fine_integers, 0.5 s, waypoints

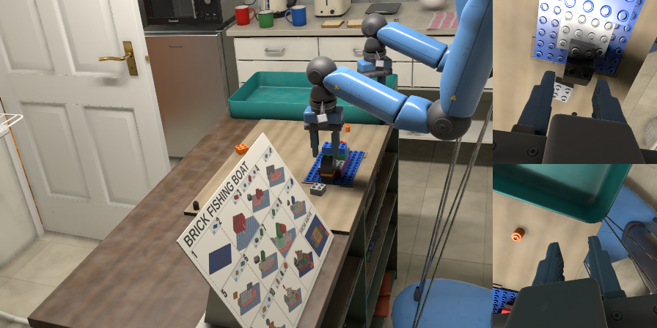R 279 -298 972, 0 0 -100, -96 -27 0, 30. L 433 49 965, 0 -1 -100, -98 21 0, 43. Base. Camera 405 1399 1657, 16 -87 -46, -99 -12 -11
27894,-29763,97176,-25076,18915,37,2954,43273,4921,96535,19777,-24354,130,4292,0,0,0

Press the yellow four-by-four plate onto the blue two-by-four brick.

27912,-29750,97163,-25078,18917,42,2954,47567,10963,97939,24964,-19136,29,7755,10,9,2
